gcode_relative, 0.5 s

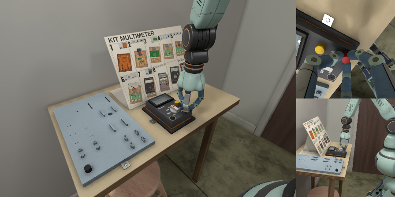R 377 -102 44, 0 0 -100, -99 -11 0, 11, tips 0 -13 145, 13 5 146, -10 9 145. Camera 33 255 399, 73 -40 -55, -49 -87 -1

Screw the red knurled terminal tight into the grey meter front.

G91 G1 X0.0 Y-0.1 Z0.0 A0.0 B0.0 C0.0 S17.2
M100 (thumb) 0.0 -15.8 6.8
M100 (index) 24.3 5.6 11.5
M100 (middle) -14.8 18.0 10.2
